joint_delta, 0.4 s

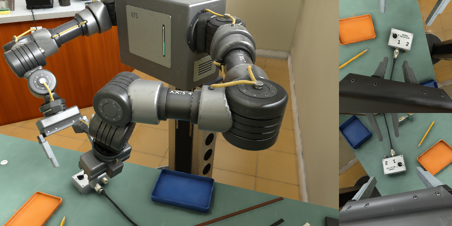R joints 74 9 -73 94 -71 -9 -103, 491 88 884, 0 57 -82, 100 1 0, 110. L joints 87 48 -87 111 -70 8 -115, 492 218 881, 1 -39 -92, -100 -1 0, 40. Torso joints 670. Base. Camera 739 712 1397, -60 -60 -53, -71 70 0

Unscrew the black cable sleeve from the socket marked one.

R483489487486516483485500 L481511501542526438507496 B500500500
